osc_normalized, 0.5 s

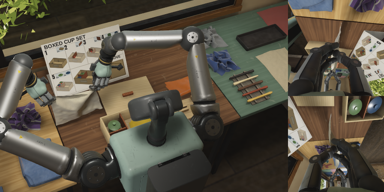R 510 70 272, -3 34 -94, -100 -2 2, 0, tips 0 -7 145, 23 -3 145, 0 8 149, -23 -4 145. L 511 287 276, -1 -35 -94, 100 1 -1, 0, tips 0 2 144, 23 -1 145, 0 -11 149, -23 -1 145. Base. Camera -525 382 1554, 55 -30 -78, -42 -91 5

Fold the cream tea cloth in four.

[0.000, -0.006, 0.005, 0.000, 0.000, 0.000, 1.00, 0.000, 0.000, 0.000, 0.000, 0.000, 0.000, 0.000, 0.000, 0.000, 0.000, 0.000, 0.000, 0.001, 0.000, 0.002, -0.002, -0.006, -0.009, 1.00, 0.000, 0.000, 0.000, 0.000, 0.000, 0.000, 0.000, 0.000, 0.000, 0.000, 0.000, 0.000, 0.000, 0.000, 0.000]
